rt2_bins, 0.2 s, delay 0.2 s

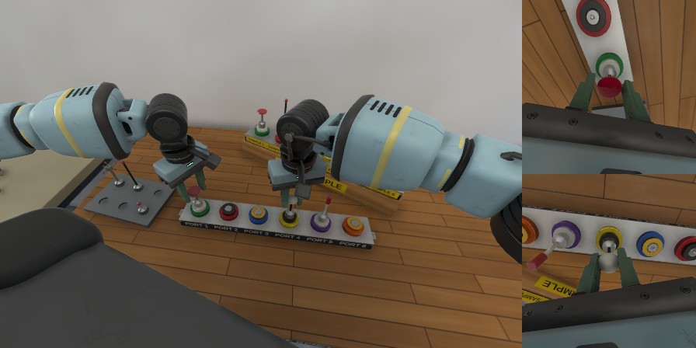R 478 93 113, 0 -1 -100, -58 81 -1, 25. L 411 330 107, 0 -1 -100, -97 24 -1, 40. Base. Head 24 45. Camera 161 33 519, 65 29 -71, 41 -91 0

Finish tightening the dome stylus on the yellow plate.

0 129 128 128 128 128 45 255 128 128 128 128 128 211 162 128 128 128 128 128
